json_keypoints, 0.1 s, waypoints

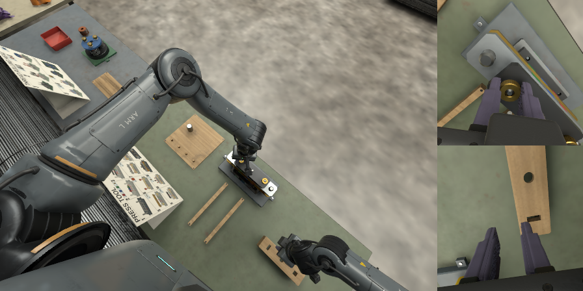R 250 -250 131, 0 0 -100, -99 17 0, 29. L 458 73 155, 0 0 -100, 46 -89 0, 26. Base. Camera 206 31 938, 30 20 -93, 56 -83 0
{"right": {"points": [250.0, -249.3, 251.5, 274.6, -253.9, 131.6, 226.1, -245.6, 131.4]}, "left": {"points": [458.4, 72.9, 275.3, 468.8, 52.6, 155.3, 447.6, 93.1, 155.3]}, "base": [0.0, 0.0, 0.000]}

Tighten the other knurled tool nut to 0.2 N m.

{"right": {"points": [250.1, -248.4, 251.5, 274.9, -254.2, 131.7, 226.3, -245.8, 131.3]}, "left": {"points": [458.2, 72.9, 274.3, 470.3, 49.5, 154.3, 445.8, 96.2, 154.3]}, "base": [0.2, -0.3, 0.000]}
